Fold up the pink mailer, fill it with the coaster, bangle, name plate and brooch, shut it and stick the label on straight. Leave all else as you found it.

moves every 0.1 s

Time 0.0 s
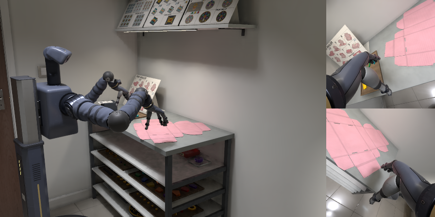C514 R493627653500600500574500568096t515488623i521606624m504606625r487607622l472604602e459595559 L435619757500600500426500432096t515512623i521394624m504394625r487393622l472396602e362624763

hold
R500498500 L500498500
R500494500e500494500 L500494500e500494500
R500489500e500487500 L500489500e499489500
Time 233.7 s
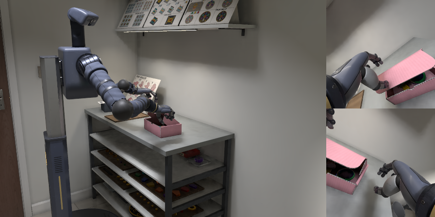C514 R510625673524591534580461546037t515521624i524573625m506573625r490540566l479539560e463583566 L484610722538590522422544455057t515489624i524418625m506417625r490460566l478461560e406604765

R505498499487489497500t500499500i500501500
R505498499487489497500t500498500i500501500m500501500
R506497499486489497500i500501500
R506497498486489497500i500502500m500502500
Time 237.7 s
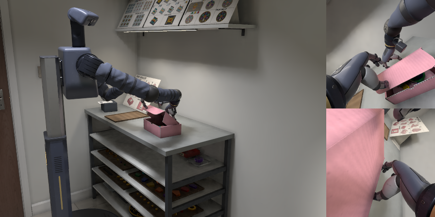C514 R518642735518598509456500590080t515499624i523595626m506594626r490540566l479539560e488579641 L484613721536591521422542454057t515489624i524418625m506417625r490460566l478461560e405605765

L500514501499500503500
L503515503499500503500
L504514503499500502500t499501500
L505513503
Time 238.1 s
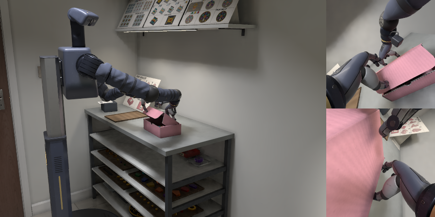C514 R518642735519598509456500590080t515499624i523595626m506594626r490540566l479539560e488579641 L485618722533592520420538454058t516490625i524418625m506417625r490460566l478461560e404605765

L507513504501500498500
Ri501499500 L508513505501500497500
L508512506502500497500t499497500
Rt500501501 L509510506502500497500
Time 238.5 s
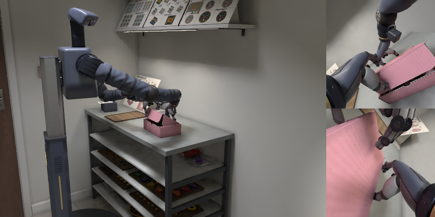C514 R518642735519598509456500590080t515499624i523594625m506594626r490540566l479539560e488579641 L488624724535591521421541454061t515493624i524418625m506417625r490460566l478461560e402606765

L508509505501500497500t499495500
L505506504501500498500t499495500
Rt501500500 Lt499494500
Rt501504500i500497500m500498499r500500499l500500499 Lt499494500
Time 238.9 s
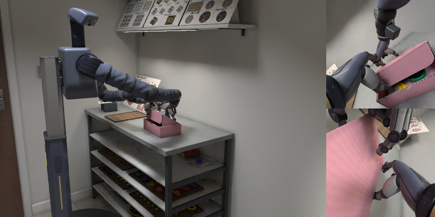C514 R518642735519598509456500590080t515499625i523594625m506594626r490540566l479539560e488579641 L490626725537590522422543455060t515492624i524418625m506417625r490460566l478461560e402606765

Rt501509501i500495501m500495500r500500497l501500497 Lt499493500
hold
Rt500505500i501498500m500498500r500500497l501501497 L499504500
R500501499t500499500i501500500m500501500r500500497l501500497 L497510498t500494500e498501500
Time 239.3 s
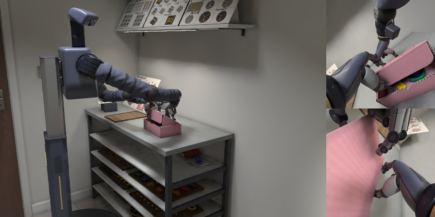C514 R518642735519598509456500590068t515507626i523591626m506589625r490540563l479539557e488579641 L489627725537590522422543455057t514489624i524418625m506417625r490460566l478461560e401606765

Rt500497499i501501500m500503500r500500497l500500498 L497511498500499501500
Rt500496499r500501498l500501499 L498508499499499502500
Rt501496499i501501500m500502500r499501500 L499507500497500505500
Rr499501501l500500501 L500508500495500508500t500498500i500499500m500499500
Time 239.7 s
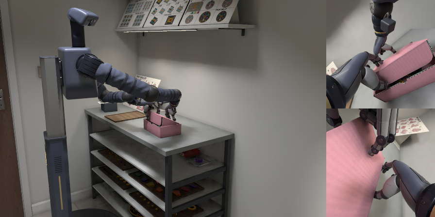C514 R518642735519598509456500590074t514504625i523593626m506592625r490540560l479540554e488579641 L488630724533592520420538453056t514488624i524417625m506417625r490460566l478461560e401607765

Rt501497500m500501500r500500502l500500502 L501508500494500510500i500498500m500498500
Rr500500502 L500508500493500513500t501499500
Ri501501500m500501500r500500502l500500502 L500506500493500513500t501498500i499498500m500499500
Rr500500502 L500505500493500511500t501498500m500500501
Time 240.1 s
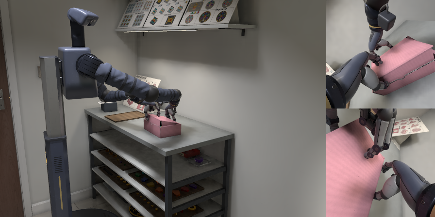C514 R518642735519598509456500590077t515501625i523593626m506593625r490541563l478540557e488579641 L487633723517598511416520450061t515490624i524415625m506414625r490460566l478461560e403607764

L499504499494500510500e506496500
Rl501499501 L498504499495500510500t501499500
Rr500500501 L498505499495500508500t500501500m500501500
L497509498496500506500t500502500i501500500m500502500
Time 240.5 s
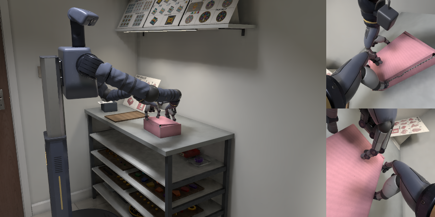C514 R518642735518598509456500590078t515501625i523594626m506593625r490540564l479539558e488579641 L486635723504600503414505449061t515489624i523414625m507413626r490460566l478461560e405605763

L497510498
L498510498500500500500m500503500
L499507499t500501500
hold
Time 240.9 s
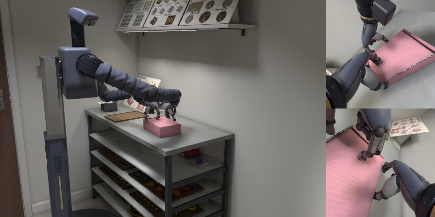C514 R518642735519598509456500590078t515501625i523594626m506593625r490540565l479539558e488579641 L486637722504600502414504449062t515491624i524414625m506413625r490460566l478461560e404606763

L499506499m500503501
hold
Rt500501500i500499500m500499500 Lm500503501
R503496498t500506500i500497500m500497500r500500499 L499501499
R507491496500499500500t500509501i500493500m500494500r500500497l500501498 L499494499m500504501
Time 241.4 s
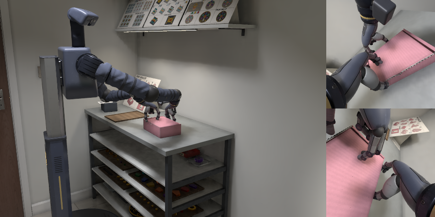C514 R518642735519598509456500590075t515502625i523593626m506592625r490540565l479539558e488579641 L485637722504600503414504449063t515491624i524414625m506413625r490460566l478461560e404606763

R513483489t500509500i500493500m500494499l501500497 L500484500
R517476482500499500500t500506500i500495500m500495500r500500497l501500497 L500473500m500501500
R517473475500499501500t500499499m500496500r500500504l500500503 L500473499m500498500
R517474470t500501500i500496500m500495501e510486475 L500479499
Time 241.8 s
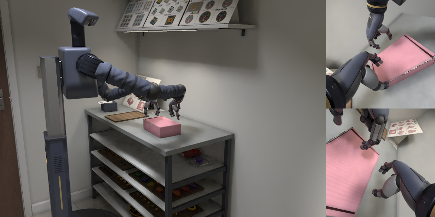C514 R525632727518598509455500589060t515511625i523586626m506586625r490540562l479539556e491575635 L485628722503600502414503449061t515491624i524414625m506417626r490460566l478461560e407604763

R516479466500500501500t500503500m500495500 L500488499
R515485462499501503500t500504500i500496500m500495500l500500501
R513491459498502504500t500503500i500496500m500495500
R512495457498503504500t500503500i500496500m500495500
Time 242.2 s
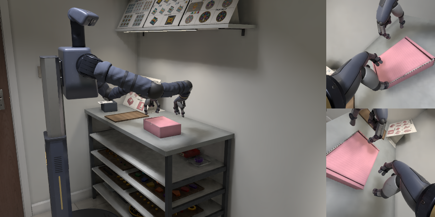C514 R532625711515599508456499590052t515513625i523581626m506579625r490540566l479539559e494571622 L485625722502600502414503449062t515492624i524414625m506415626r490460566l478461560e408604763

R512496456498503505500t500504500i500495500m500495500
R513496456498503505500t500504500i500495500m500495500e500494475
R512497458497502505500t500504500i500494500m500496500e500491478
R511497460497502505500t500504500
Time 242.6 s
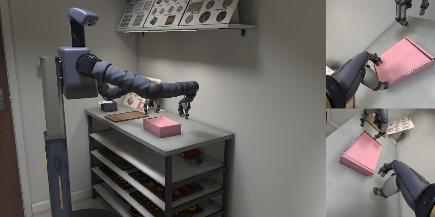C514 R537624691508600504460500591042t515517625i523575626m506573625r490540566l479539559e494569610 L485625722502600502414503449062t515492624i524414625m506415626r490460566l478461560e408604763

R509497469498502504500t500502500
R506498478499502502500t500507499i500496499m500497499r500500498l500500499
R503499489t500502500i500499500m500500499r500500499l501500500
Rt500501500m500501500
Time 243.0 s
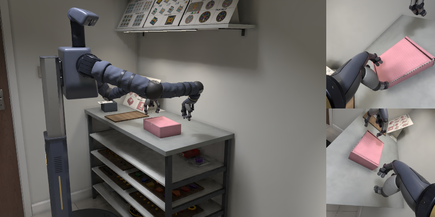C514 R540623681505600503462499593033t515523624i523571625m506571625r490540565l479539559e494568605 L485625722502600502414503449062t515492624i524414625m506415626r490460566l478461560e408604763

R500500500i500502500r500500501l500500501
hold
hold
B494500507
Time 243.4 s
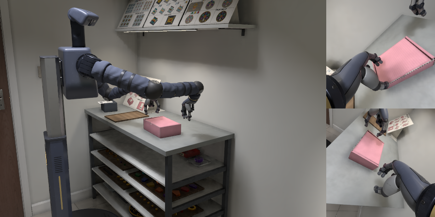C514 R540623681505600502462500593036t515522625i523572625m506573625r490540566l478539560e494568605 L485625722502600502414503449062t515492624i524414625m506415626r490460566l478461560e408604763

B482500521
R497498502 L497499501 B472499529
L494497501 B473500523
R495496499 B484500509
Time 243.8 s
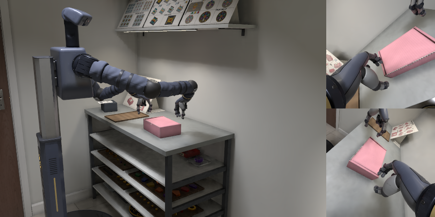C514 R529622692505600503454500589036t515522625i523573625m506573625r490540566l478539560e490568612 L470625728502600502419503441062t515492624i524414625m506415626r490460566l478461560e391604761

hold
hold
R507506501
hold
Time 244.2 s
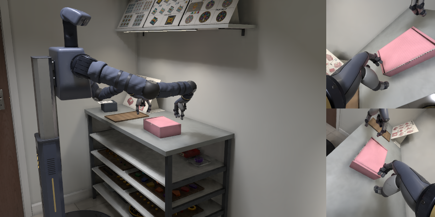C514 R530624689504600503455499589036t515522625i523573625m506573625r490540566l478539560e488568610 L472625726502600502419503442062t515492624i524414625m506415626r490460566l478461560e390604760

hold
hold
hold
hold
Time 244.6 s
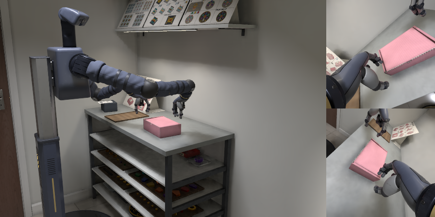C514 R528622690505600503454500589036t515522625i523573625m506573625r490540566l478539560e489568610 L470624726502600502419503442062t515492624i524414625m506415626r490460566l478461560e390604760

L502501500
Lt500499500i500501500
L494499504
L489499510501500499500i500502500m500501500
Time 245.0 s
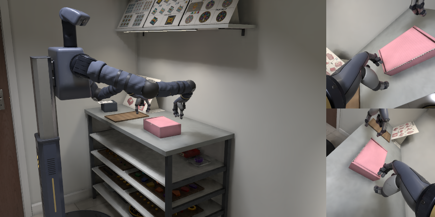C514 R528623690505600503454500589036t515522625i523573625m506573625r490540566l478539560e489568610 L469625727502600502419503442061t515491624i524415625m506415626r490460566l478461560e389604761

L482499520501501498500t500499500
L474499529501502497500t500499500i500502500m500502500
L467498535502501496500t500496500i499502500m500502499r500500499l501500499
L464498537502501496500t500498500i500501500r500501500l501500500e450488532
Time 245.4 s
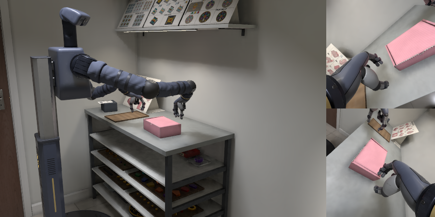C514 R529623690504600503454500589036t515522625i523573625m506573625r490540566l478539560e489568610 L459624739507600504418508443058t515490624i524417625m506417625r490460566l479461560e374603770

L464498537502502496500m500501500r500501500e447481532
L465498537503502496500i500501500r500500501e444477528
L465499537503501496500r500499500e442471525
L464499538502501496500t500499500i500502500m500501500
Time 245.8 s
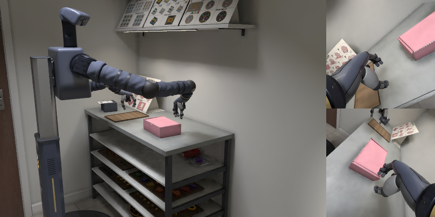C514 R528623690504600503454500589036t515522625i523573625m506573625r490540566l478539560e489568610 L443623755513599508418516446056t515488624i524418625m506418625r490460566l479461560e349592783

L464499538502501496500t500496500i500502500m500502500r500500499
L464498538502501496500t500499500i500501500m500501500
L465498538502502496500t500497500i500502500m500502500
L465498538503502496500t500499500
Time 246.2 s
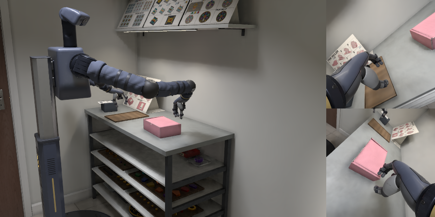C514 R528623690505600503454500589036t515522625i523573625m506573625r490540566l478539560e489568610 L427623772520597511418523448052t515486624i524420625m506419625r490460566l479461560e325569790

L465498538503501496500t500496500i500502500m500502500
L465498537502501496500t500499500
L465498537502502496500
L465499538502502496500i500501500m500501500e494444492
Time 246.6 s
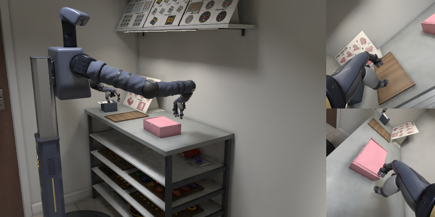C514 R528623690505600503454500589036t515522625i523573625m506573625r490540566l478539560e489568610 L411622789526595515418530451048t515484624i524421625m506421625r490460566l479461560e316536790

L465499538502501496500
L465498539502501496500t500499500i500501500m500502500
L464498538502501496500t500496500i500502500
L464498537502501496500t500499500i500501500m500501500
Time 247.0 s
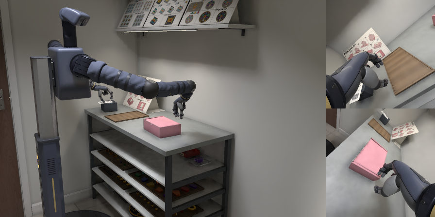C514 R528623690505600503454500589036t515522625i523573625m506573625r490540566l478539560e489568610 L395621806532593517419536454046t515483624i524423625m506423625r490460566l479461560e312522785

L475499526502501497500
L490500510e491504495
Le487509494
Le487510494
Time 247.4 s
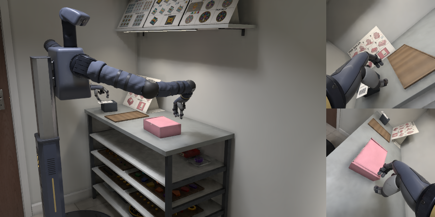C514 R528623690505600503454500589036t515522625i523573625m506573625r490540566l478539560e489568610 L388621813535592518419539456045t515483624i524423625m506423625r490460566l479461560e307522782

Le488509494
Le489509494
Le489509494
Le490510494
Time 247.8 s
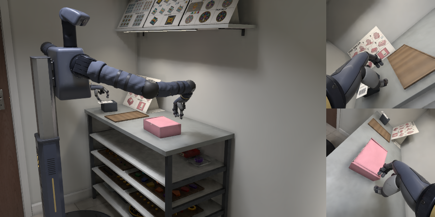C514 R528623690505600503454500589036t515522625i523573625m506573625r490540566l478539560e489568610 L389621812535592518419539456045t515483624i524423625m506423625r490460566l479461560e302527779

Le490510494
Le491510494
Le490510493
Le490510493
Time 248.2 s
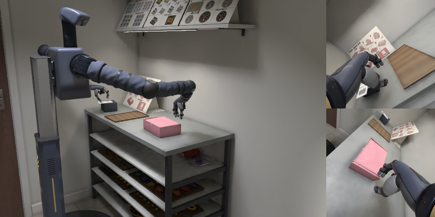C514 R528623690505600503454500589036t515522625i523573625m506573625r490540566l478539560e489568610 L389621812535592518420539456045t515483624i524423625m506423625r490460566l479461560e298531776

Le491512493
Le491512493
Le492512493
Le493509494
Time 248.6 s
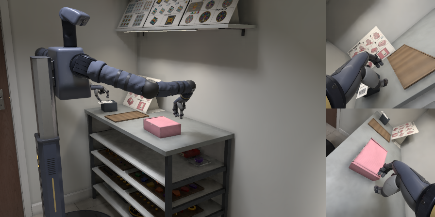C514 R528623690505600503454500589036t515522625i523573625m506573625r490540566l478539560e489568610 L389621812535592518420539456045t515483624i524423625m506423625r490460566l479461560e294536773

Le494511494
hold
Le495509495
hold
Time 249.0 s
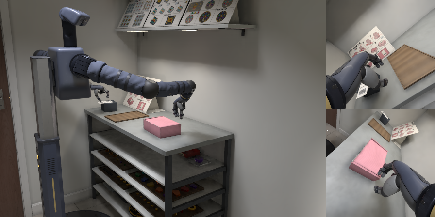C514 R528623690505600503454500589036t515522625i523573625m506573625r490540566l478539560e489568610 L389621812535592518419539456045t515483624i524423625m506423625r490460566l479461560e291540771

Le495509496
hold
Le497508495
L498500502m500501500
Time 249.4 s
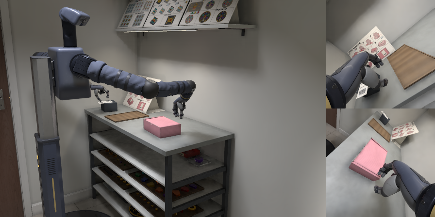C514 R528623690505600503454500589036t515522625i523573625m506573625r490540566l478539560e489568610 L389621812535592518419539456045t515483624i524423625m506423625r490460566l479461560e290543769

L486498515501501498500i500501500
L472498530502501497500i500501500
L465499537502501496500t500495500i500502500m500502500l500500499
L463499538502502495500t500498500m500501500l500499500
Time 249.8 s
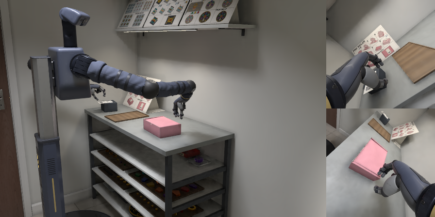C514 R528623690505600503454500589036t515522625i523573625m506573625r490540566l478539560e489568610 L379620823539590520420543458043t515482624i524424625m506424625r490460566l479461559e285554760

L464499538502502496500t500496500i500502500m500502500
L465499537502501496500t499500500i500501500m500501500
L467498536502501496500
L469499534502501497500t500501500l500501500
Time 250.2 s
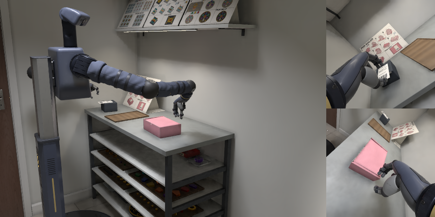C514 R528623690505600503454500589036t515522625i523573625m506573625r490540566l478539560e489568610 L363619840545587522423550461039t515480624i524426625m506426625r490460566l479460560e286566756

L475499526502501498500
L484499517501501498500r500500501
L492499508
L498500502
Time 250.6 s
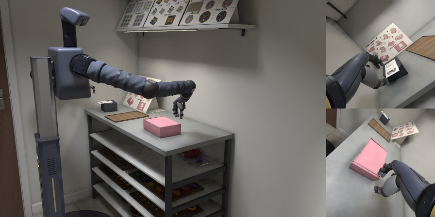C514 R528623690505600503454500589036t515522625i523573625m506573625r490540566l478539560e489568610 L355619848548585522424553463040t515481624i524426625m506426625r490460566l479461560e289569760

hold
hold
L501504501502499498500t500499500
L503510502503499494500
